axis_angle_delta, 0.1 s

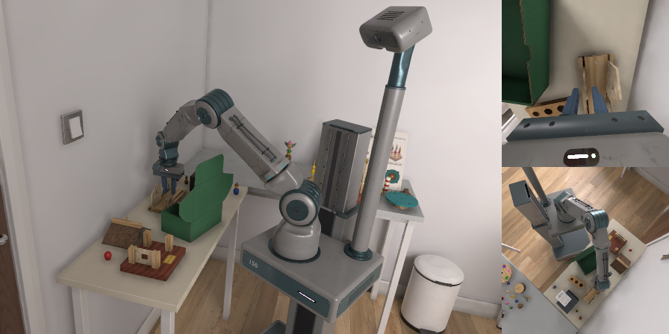R 102 -586 78, -9 -5 -100, 49 -87 0, 24. Base. Camera 953 546 758, -71 -60 -37, -67 74 9

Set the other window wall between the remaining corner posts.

position: -0.1 0.0 -2.0
base: 0.0 0.0 0.0
